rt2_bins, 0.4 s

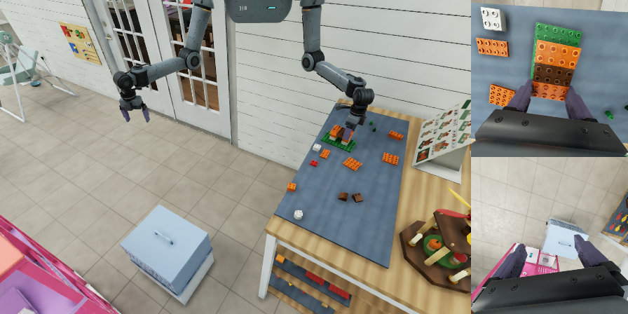R 415 -602 1006, 0 0 -100, 0 100 0, 94. L 416 474 939, 0 0 -100, -81 58 0, 63. Base. Camera 1385 -20 1698, -71 -6 -70, -6 100 -2

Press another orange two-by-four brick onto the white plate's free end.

0 128 128 128 128 128 128 0 128 128 128 128 128 128 50 128 128 128
